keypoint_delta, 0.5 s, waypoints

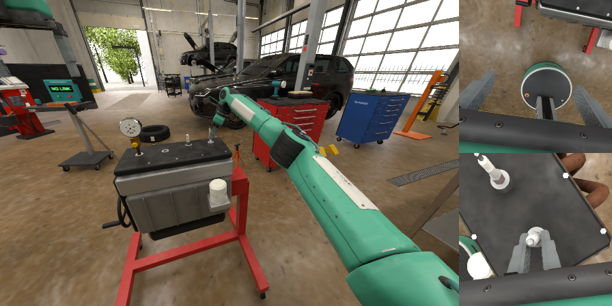R -90 285 714, -44 90 3, 9 1 100, 16. L -401 -1 364, 0 100 0, 95 0 32, 110. Camera 336, 0 47 88, 100 0 0

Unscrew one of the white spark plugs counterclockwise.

R492497471491500541551500562 L500500500500500500500500500
